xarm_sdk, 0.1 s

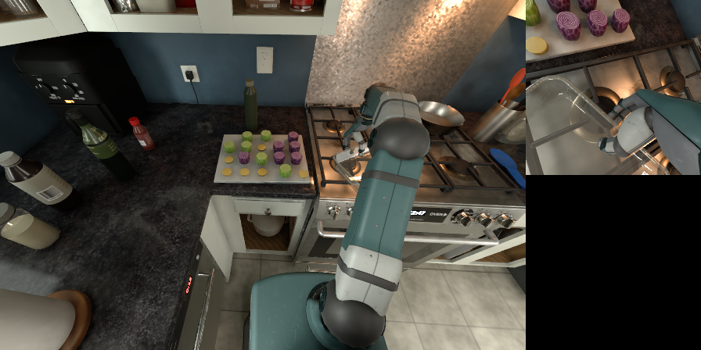R 602 -209 982, -55 -25 -80, 73 33 -60, 34, tips 15 22 124, 24 72 126, 6 72 125. Base. Head 0 50. Camera 17 173 1539, 64 0 -77, 0 -100 0
arm.set_servo_cartesian([602.4, -209.4, 981.6, -143.0, 0.0, 114.6])
arm.set_gripper_position(303)
arm.move_thumb(15.5, 22.4, 124.2)
arm.move_index(24.1, 71.7, 125.7)
arm.move_middle(6.1, 71.5, 125.0)
base.move(0.0, 0.0, 0.0)
head.move(0.1, 50.0)

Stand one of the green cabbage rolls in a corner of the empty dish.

arm.set_servo_cartesian([604.4, -208.4, 995.5, -142.9, 0.2, 114.6])
arm.set_gripper_position(304)
arm.move_thumb(15.4, 22.5, 124.2)
arm.move_index(24.2, 71.9, 124.9)
